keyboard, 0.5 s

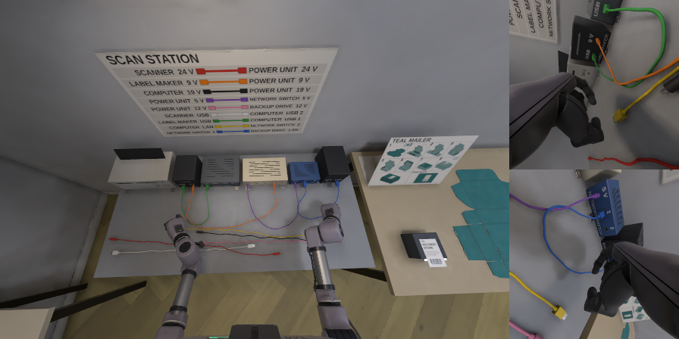R 374 850 126, 58 81 -9, -11 19 98, 14, tips 15 26 108, 23 67 110, 5 44 74, -11 40 66, -27 37 59. L -398 875 80, -68 74 0, 16 15 -98, 13, tips 16 -27 108, 23 -66 109, 5 -43 74, -11 -40 66, -27 -38 59. Base. Head 0 66. Camera 934, 0 91 41, 100 0 0

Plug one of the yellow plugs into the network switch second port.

R> d49 f16 s46 i17 e12 l7 L> x1
